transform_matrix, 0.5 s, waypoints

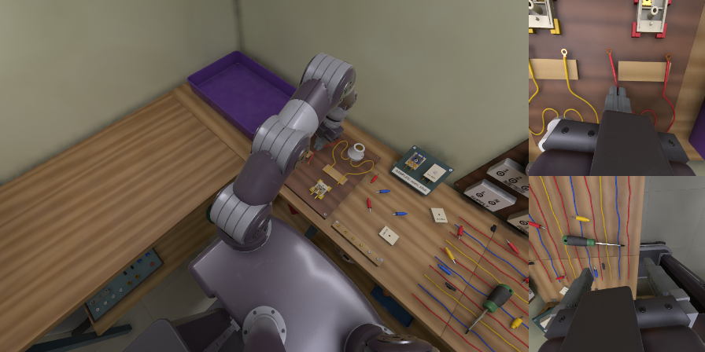R 347 -428 172, 1 0 -100, -99 -13 -1, 94. L 505 265 36, -18 3 -98, 16 99 0, 3. Base. Camera -12 46 736, 34 34 -88, 71 -70 0
right matrix: 0.129 -0.992 0.010 0.347 -0.992 -0.129 -0.003 -0.428 0.004 -0.010 -1.000 0.172; gripper: 0.094
left matrix: -0.971 0.157 -0.182 0.505 0.155 0.988 0.027 0.265 0.184 -0.002 -0.983 0.036; gripper: 0.003
base: 0.000 0.000 0.000

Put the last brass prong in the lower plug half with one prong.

left matrix: -0.970 0.156 -0.184 0.504 0.154 0.988 0.027 0.266 0.186 -0.002 -0.982 0.040; gripper: 0.000
